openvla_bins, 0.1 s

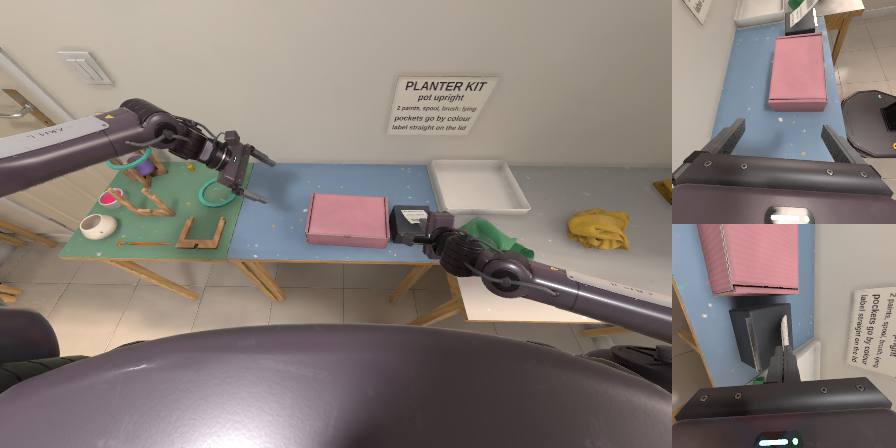R 251 -3 641, 1 -32 95, 1 -95 -32, 0. L -196 -122 639, 66 30 69, -8 94 -33, 110. Base. Head 0 58. Camera 685, 0 -53 -85

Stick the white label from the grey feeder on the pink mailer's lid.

128 121 123 128 128 128 1 128 128 128 128 128 128 254 128 128 128 128 128
